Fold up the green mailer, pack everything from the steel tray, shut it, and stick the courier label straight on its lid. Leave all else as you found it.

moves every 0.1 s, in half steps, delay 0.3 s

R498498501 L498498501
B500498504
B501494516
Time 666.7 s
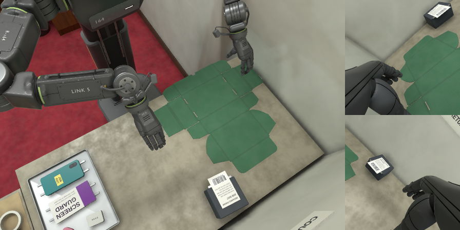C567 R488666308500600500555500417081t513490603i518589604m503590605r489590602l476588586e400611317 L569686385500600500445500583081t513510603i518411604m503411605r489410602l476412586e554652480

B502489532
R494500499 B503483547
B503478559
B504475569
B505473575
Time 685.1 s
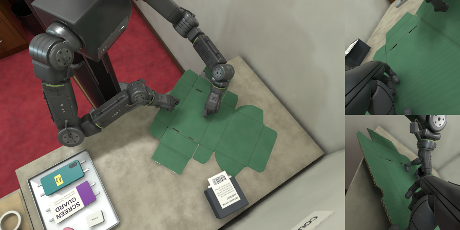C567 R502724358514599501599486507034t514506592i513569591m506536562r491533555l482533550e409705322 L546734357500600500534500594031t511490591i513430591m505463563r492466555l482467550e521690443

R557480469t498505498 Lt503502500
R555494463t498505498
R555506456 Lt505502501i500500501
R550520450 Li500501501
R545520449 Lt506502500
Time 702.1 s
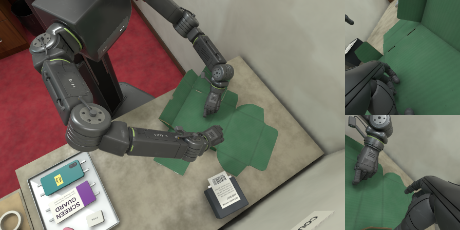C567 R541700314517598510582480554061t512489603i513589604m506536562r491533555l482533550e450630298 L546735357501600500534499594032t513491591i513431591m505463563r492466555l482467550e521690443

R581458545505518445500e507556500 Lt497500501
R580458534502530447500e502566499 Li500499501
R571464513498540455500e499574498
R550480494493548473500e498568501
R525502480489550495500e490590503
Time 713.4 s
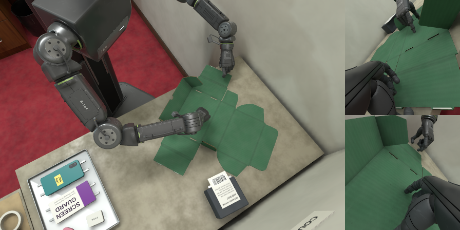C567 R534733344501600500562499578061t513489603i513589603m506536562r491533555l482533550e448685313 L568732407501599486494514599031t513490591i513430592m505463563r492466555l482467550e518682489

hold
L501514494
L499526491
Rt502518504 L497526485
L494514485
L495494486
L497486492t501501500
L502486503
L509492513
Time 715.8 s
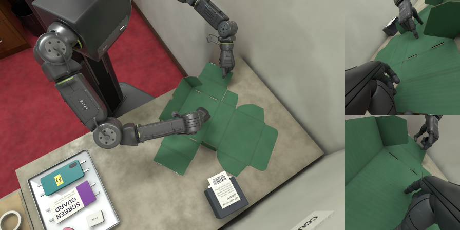C567 R534733345501600500562499578061t513489603i513589603m506536562r491533555l482533550e448686313 L565725402501599486495514599033t510492591i513430592m505463563r492466555l482467550e520680488

L476492436t505497499
Rt502517504 L485504430498504501500
L500502434498500501500
L538500453499494498500e520500449
L578500472500488500500t499497499r500501500e525490445
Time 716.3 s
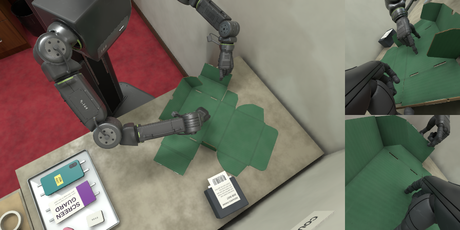C567 R533733345501600500563499578061t513489603i513589603m506536562r491533555l482533550e448685313 L560719392499599487506513599030t515489591i513430592m505463563r492466555l482467550e523681481

Ri504487504 L613502479500486500500
L619506474498486501500t498496498
Ri505487504 L590524453499486498500
L552542438499486498500
L521560446t499500499
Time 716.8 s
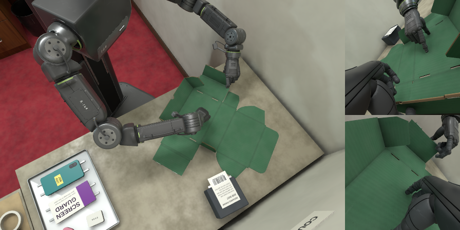C567 R534733344501600500563499578061t512489603i511589603m506536562r491533555l482533550e448685313 L572720385500599487501513599030t515490591i513430592m505463563r492466555l482467550e528680467

L508568467t499502500
Rt502516503 L504552488t499503501
Ri505487503
L500510500
hold
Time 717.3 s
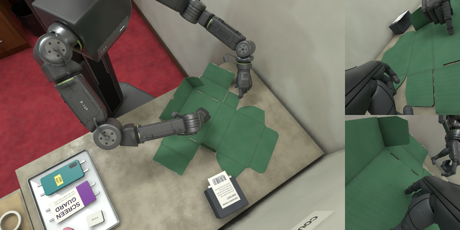C567 R534733344501600500563499578061t513489603i512589604m506536562r491533555l482533550e448685313 L581730375500599486494514599029t513489590i513430592m505463563r492467555l482467550e528682453

Rt501516504
hold
hold
Rt501516504
Ri505487504 L498500501
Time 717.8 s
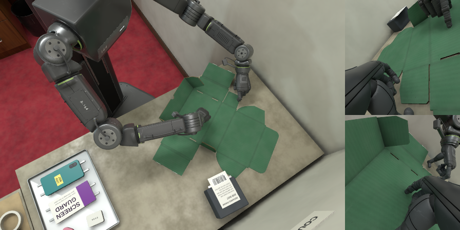C567 R534732344501600500563499578061t513489603i512589603m506536562r491533555l482533550e448685313 L581732375501599486494514599031t512491591i513430592m505463563r492467555l482467550e528683453

hold
hold
hold
Ri506487503
Rt501515503
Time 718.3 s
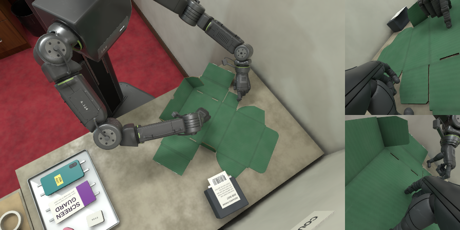C567 R534733344501600500563499577061t513489603i512589604m506536562r491533555l482533550e448685313 L581732375501599486494514599031t512491591i513430592m505463563r492467555l482467550e528683454

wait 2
Rt500515503
hold
L501508492500502500500
L503522480500504500500
L500526473500506500500
L496520473
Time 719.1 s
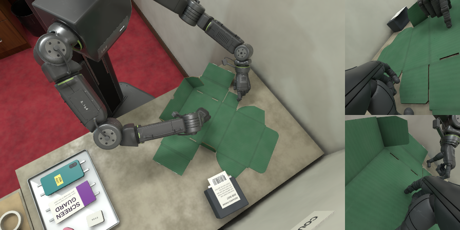C567 R534732344501600500563499577061t513489603i513589604m506536562r491533555l482533550e448685313 L581732375501599486494514599031t512491591i513430592m505463563r492467555l482467550e528683453

Rt500516504 L493500483
L494490492
L500486500
L507488510
Rt500515503 L508500514
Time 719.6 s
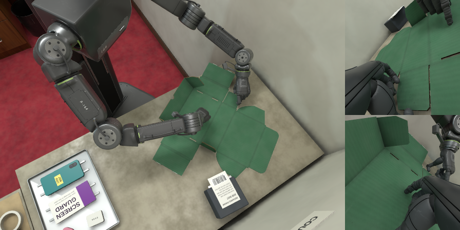C567 R534732344501600500563499577061t513489603i513588604m506536562r491533555l482533550e448685313 L581735372501599486497514599032t511492591i513430592m505463563r492467555l482467550e528682448

L505514511t502499499
L499520498t501500500
L491514484
Ri504487503 L491502480
L491496484
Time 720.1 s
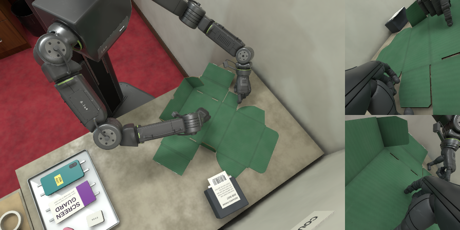C567 R534732344501600500563499577061t513489603i513588604m506536562r491533555l482533550e448685313 L582734373501599486497514599031t513491591i513430592m505463563r492467555l482467550e528682449

Rt500514503 L495484489t501500500
Rt500513503 L496472491t501499500
Rt500513503 L495460489t501498499
Rt500512503 L492454486
L488452479t502497499
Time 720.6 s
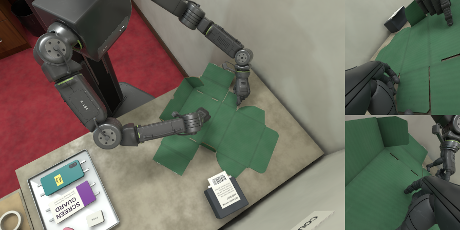C567 R534732344501600501563499577061t513488603i513588604m506536562r491533555l482533550e448686313 L581733371501599486497514599033t511493592i513430592m505463563r492467555l482467550e528682448

L483452473e511484502
L480456465t502497499
L477460460t503498499
L474470453
L470482448
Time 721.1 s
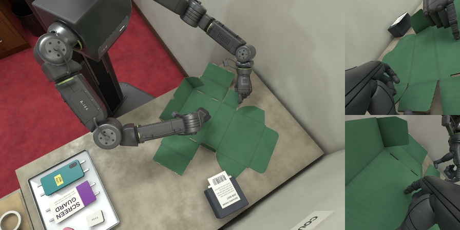C567 R534732344501600501563499577061t512488603i513588604m506536562r491533555l482533550e448685313 L579724368501599486497514599032t511491591i513430592m505463563r492467555l482467550e530679450

L465494441
L462506436
L461516432
L461526432t500501500
L465536437
